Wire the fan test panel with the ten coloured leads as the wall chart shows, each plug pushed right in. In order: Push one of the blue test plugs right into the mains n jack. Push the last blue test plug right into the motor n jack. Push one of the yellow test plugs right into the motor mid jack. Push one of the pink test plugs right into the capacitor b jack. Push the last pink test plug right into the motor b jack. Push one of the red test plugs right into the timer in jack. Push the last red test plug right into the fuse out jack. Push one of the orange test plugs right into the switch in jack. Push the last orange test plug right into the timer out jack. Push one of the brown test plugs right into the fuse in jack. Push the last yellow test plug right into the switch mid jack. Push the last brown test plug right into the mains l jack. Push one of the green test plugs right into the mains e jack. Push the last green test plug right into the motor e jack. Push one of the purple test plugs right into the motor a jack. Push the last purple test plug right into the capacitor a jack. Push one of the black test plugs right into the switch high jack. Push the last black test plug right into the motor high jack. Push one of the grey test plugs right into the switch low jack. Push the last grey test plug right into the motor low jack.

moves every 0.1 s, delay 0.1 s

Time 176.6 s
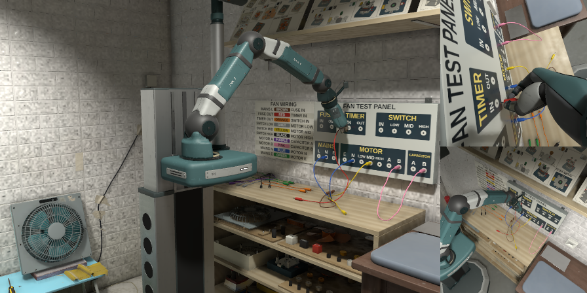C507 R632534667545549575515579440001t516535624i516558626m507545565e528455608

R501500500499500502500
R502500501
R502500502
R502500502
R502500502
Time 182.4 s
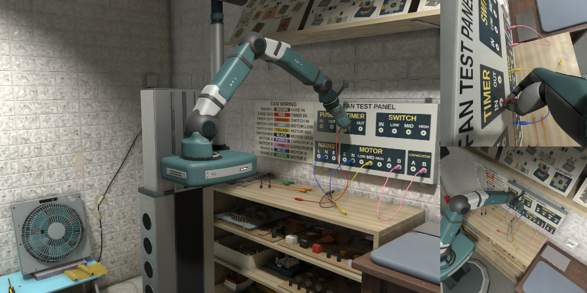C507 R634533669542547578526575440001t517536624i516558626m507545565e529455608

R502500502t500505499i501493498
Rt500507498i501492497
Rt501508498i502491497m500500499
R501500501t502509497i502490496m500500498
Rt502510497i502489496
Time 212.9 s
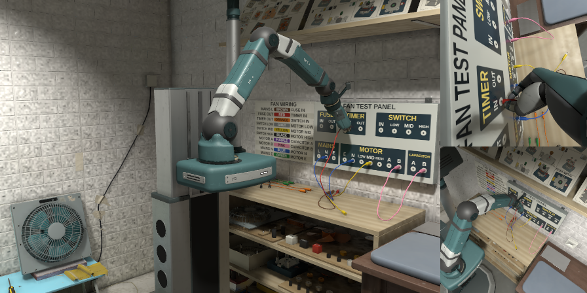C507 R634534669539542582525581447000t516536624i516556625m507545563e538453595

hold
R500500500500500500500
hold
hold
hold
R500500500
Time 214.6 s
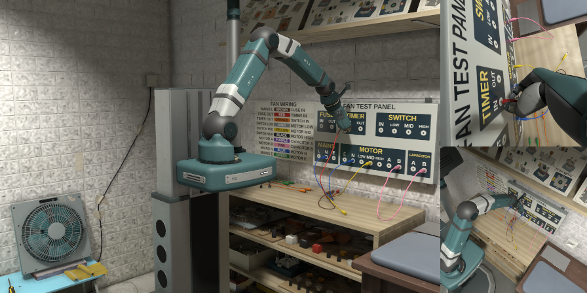C507 R634534669539542582525581447005t517532624i516560625m507545563e538453595

R495501496501496493500t500501500
R492502495501495491500
R491503494501494491500
R493502495500496493500
hold
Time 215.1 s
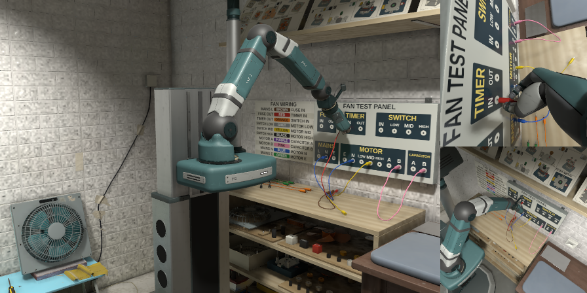C507 R631535667537536585539578450005t517533624i516560625m507545563e535451592

Rt499499500i499502500m500499505
Rt499499501i500501500m500498510
R500500500500500500500t499503500i501496500m499499511
Rt499504500i500496500
R500500500t499505500i500495500
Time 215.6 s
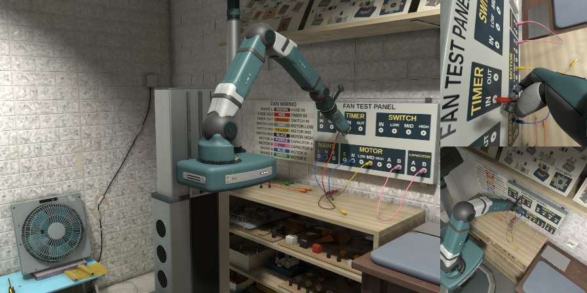C507 R631535666537535586541577451004t516532624i516560625m507543572e535450592

Ri500495500
Rt500503500i501495500
Rt500501499i500498499
Rt501506498i501494497m500500498
Rm501500497
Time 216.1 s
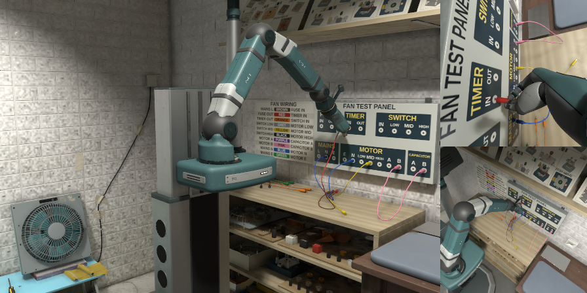C507 R631535666537535586541577451000t515536624i516555626m506544575e535450592

R500499501t501508498i501492498
R501499501t501509498i502491498m500500497
R502499501t501509497i502490497m500500497
R503499502t501511497i502489496m500500497
R504499504t501512496i501487495m500500497
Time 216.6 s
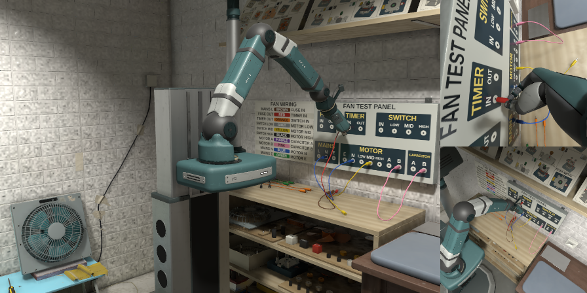C507 R631535666537536586541577451000t515538624i517554626m506544570e535451592

R506499505t502513496i502487495m500500497
R507499506t502514495i502486494m500500497
R508499508t503515495i503485494m500500497
R508499508t503516494i503484493m500501498
R508499508t503517494i503483493
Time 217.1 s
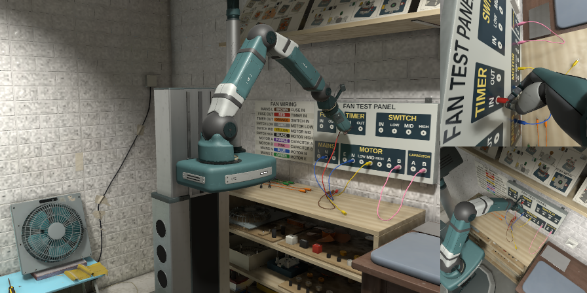C507 R632534667537536586541577450000t514538624i516554625m506544566e536452593

R509499508t503518493i503482492
hold
hold
Rt504513495i498487494m500500499
Rt507507498i496493497m500499500
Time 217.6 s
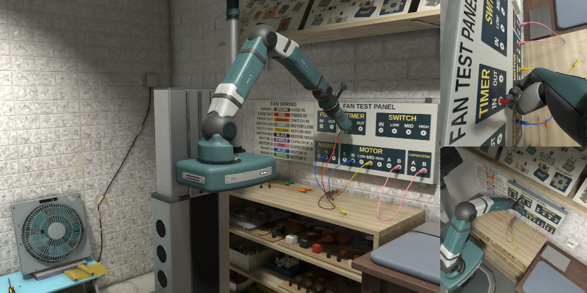C507 R634533668537535586541577451000t509541622i522550624m506545565e537452593

Rt506500501i497505502m500499502
R504505503m500499503
Rm500500504
R503505503t508501501
R499506500t508499502i499507503m500500503
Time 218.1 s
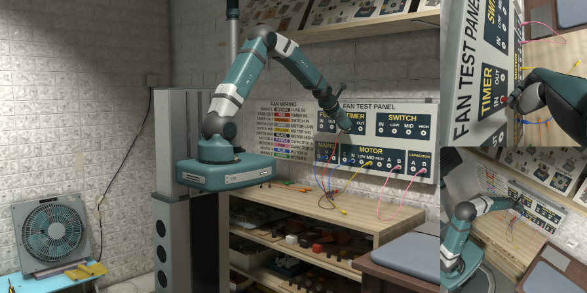C507 R634533669537535586541577451000t508543622i518543621m506544567e537452594

R495507497t508494502i498514504m500500504
R495507496t507490502i497519504m500500505
R497504497t507493502i497517505m500500504
R498500493t506484501i497529504
R497497486499502501500t502488500i497532504
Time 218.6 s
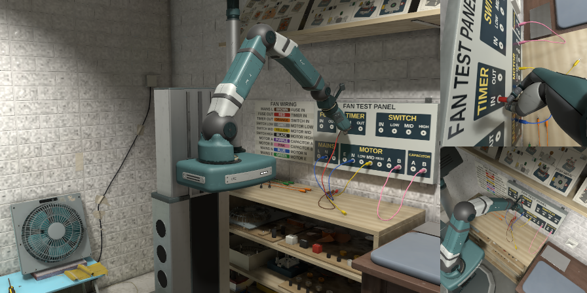C507 R632533668537535586542577451000t513534624i518547621m506544573e536451593

R489495477499501500500i497533503
R481494470498500498500i499508501
R475500473495495495500i500496500
R474509480492490493500i500492500
R477517487491488492500
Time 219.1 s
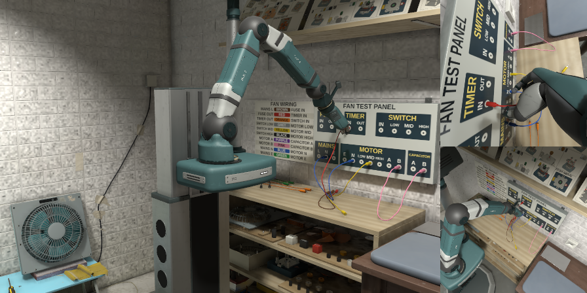C507 R625532656537537585545573449023t515522624i515577626m506544574e528446585

R481522490491487492500i500498500
R486526491490487491500
R490530491490488491500
R493533492491489492500
R496533492491490493500
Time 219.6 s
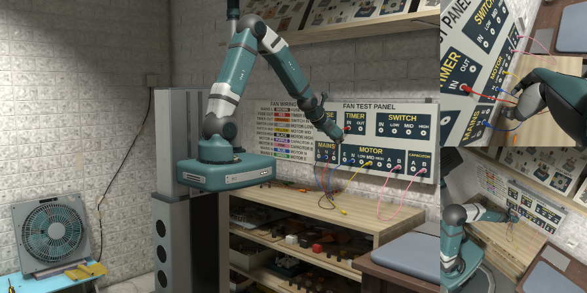C507 R615545650523547585567555451021t515522624i515572625m506544574e527445584

R498528493492492494500
R499521495494494495500
R499512497497496497500
hold
hold
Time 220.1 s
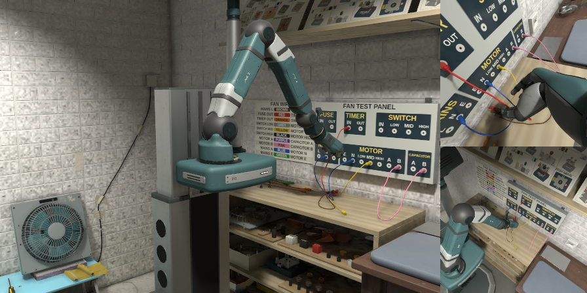C507 R613558647517556581579542455021t515522624i515572625m506544574e534449588

hold
R502502507
R505504513501498499500
R506506517501498498500
R506507517501498498500
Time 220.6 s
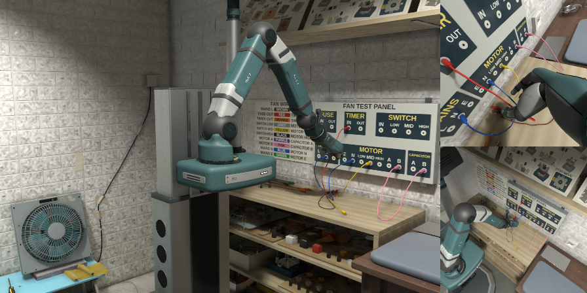C507 R614559650516555582580541456021t515522624i515572625m506544574e536450590

R505506515501498499500
R504504512501498499500
R502502507
hold
hold
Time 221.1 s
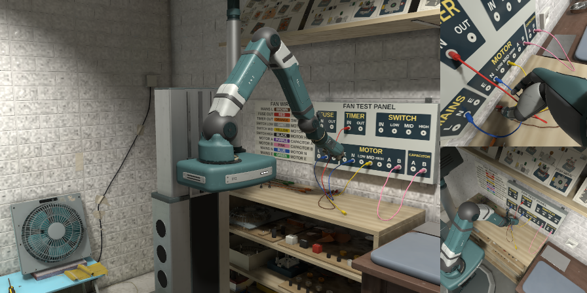C507 R617562657515554583582540459021t515522624i515572625m506544574e540454594

Rt500504500i500495500
hold
Rt500504500i500494500
Rt500504500i500494500
Rt500504500i500494500
Rt500504500i501494500
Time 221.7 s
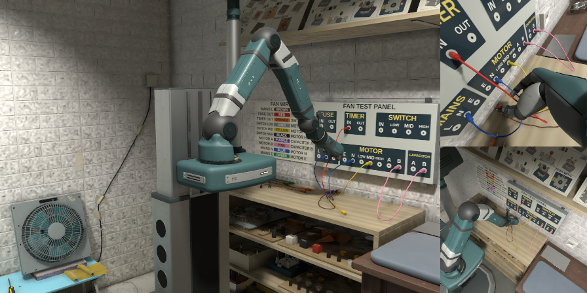C507 R617562657515554583582540459013t515526624i515566626m506544574e540454594

Rt500504500i501494500
Rt500504500i501494500
Rt499504500i500494500
Rt499504500i500494500
Rt500504500i501494500
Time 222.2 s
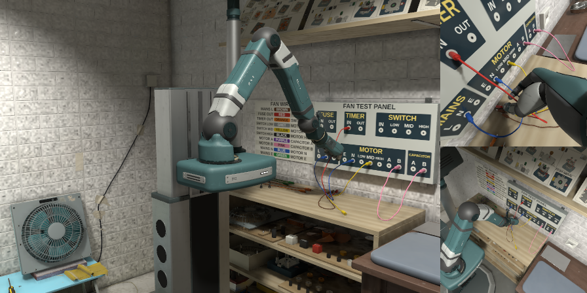C507 R617562657515554583582540459003t515532624i516557626m506544574e540454594

Rt500505500i501495499
Rt500505500
Rt500505500i500497499
Rt500506500i500498500
Rt500507500
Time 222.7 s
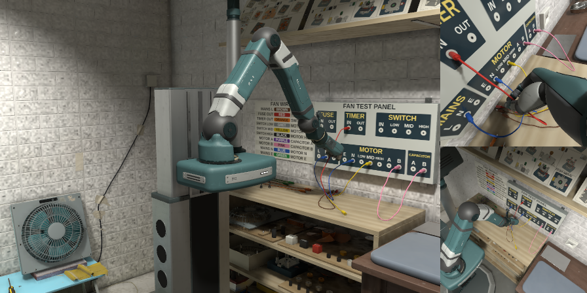C507 R617562657515554583582540459000t515537625i517549625m506544574e540454594

Rt500508499
Rt501508499
Rt501506498
Rt501510496i501491497m500500497
Rt502512495i502488496
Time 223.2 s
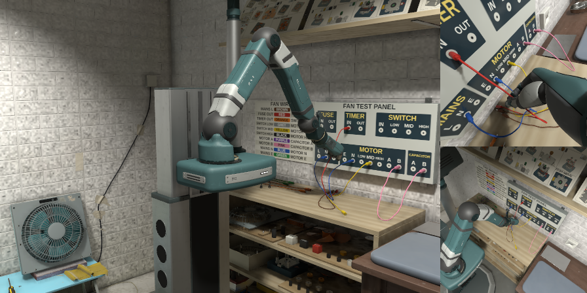C507 R617562657515554583582540459000t515541626i516552626m506544574e540454594

Rt502512495m500500497
Rm500500497
Rm500500497
R499500500i502489496m500500497
R498501500m500500497
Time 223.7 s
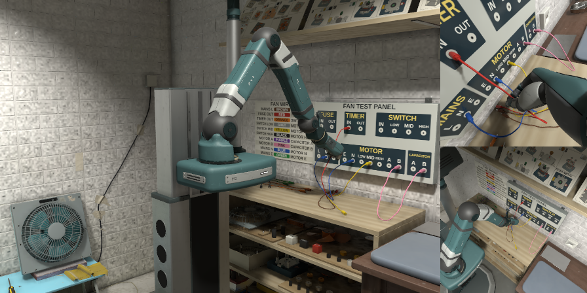C507 R617562657515554583582540459000t514541625i517551625m507544569e540454594

R496502500m500500497
R495503500m500500497
R495503500m500500497
R495503500499499500500
R494503500m500501498
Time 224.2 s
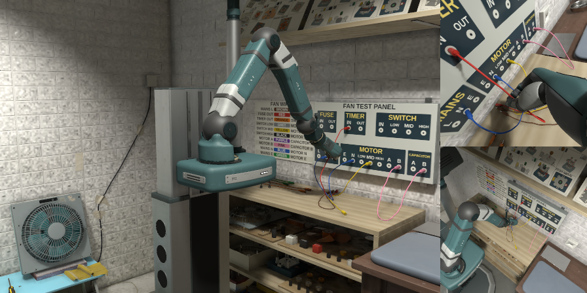C507 R615563657514553583582540460000t514541625i517551625m507544564e539454594

R494503500
R495503500500500500500
R495503500
R495502500500499500500
R495502500
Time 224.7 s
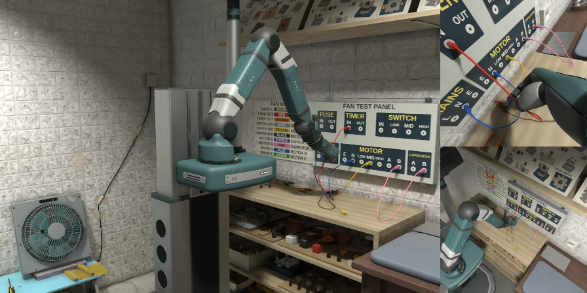C507 R612565657513554583583540461000t514541625i517551625m507545563e539454595

R495503500
R495503500500499501500
R495502501
R495502500
R495503500
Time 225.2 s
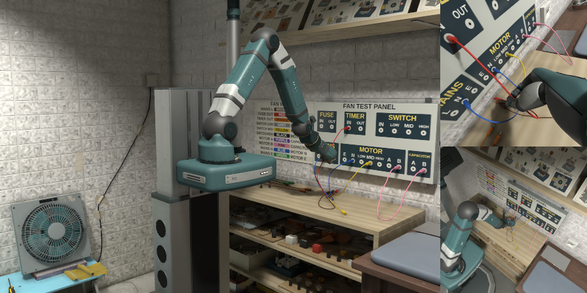C507 R609566657512554583583541462000t514541625i517551625m507545563e539454595

R495503500500499500500
R494503500
R494503500499499500500
R495502501
R495502501500499501500
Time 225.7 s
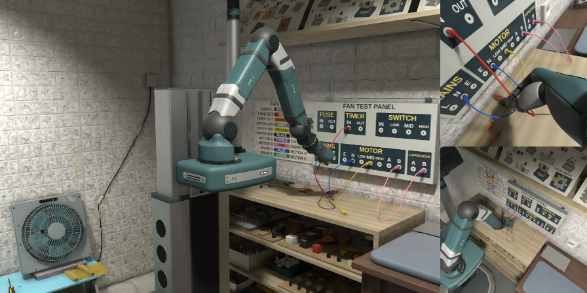C507 R606568657511555583583541463000t514541625i517551625m507545563e539454596

R495502501
R495502501500499500500
R495503500
R495503500499499500500
R494502501
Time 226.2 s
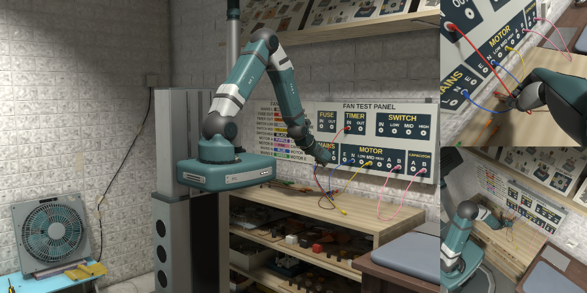C507 R604569657509555583584541464000t514541625i517551625m507545563e538454596

R494502501500499500500
R495502501500499500500
R495502501499499501500
R495502501
R495502501500499500500
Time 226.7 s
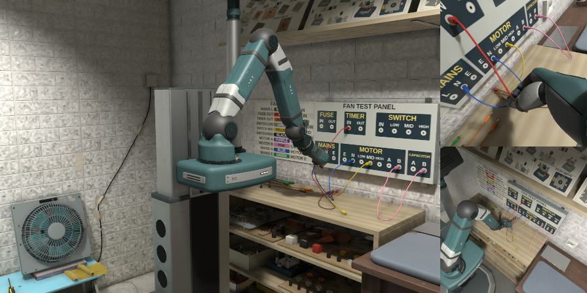C507 R601570658507556583584541465000t514541625i517551625m507545563e538454597

R494502501500499500500
R494502501499499500500
R495502501499499500500
R495502501499499500500
R495502501499499500500
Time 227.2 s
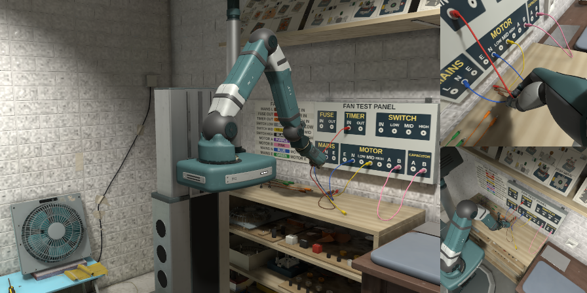C507 R598572658505557582585541466000t514541625i517551625m507545563e538454598

R495502501
R494502501500499500500
R494502501499499500500
R495502501499499500500
R495502501499499500500
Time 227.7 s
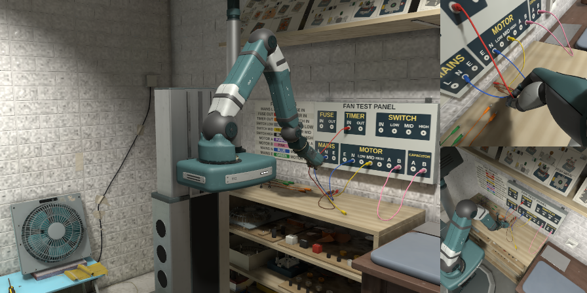C507 R595573659503558582585541468000t514541625i517551625m507545563e537454598

R494502501499499501500
R494502502
R494502502500499500500
R495502501
R495502501499499500500
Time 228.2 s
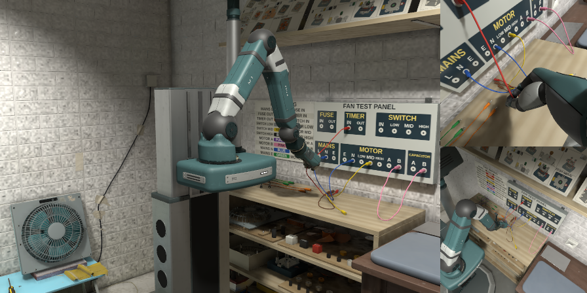C507 R592574659501558581586541469000t514541625i517551625m507545563e537454599

R495502501499498500500
R496501501
hold
R499500500
hold
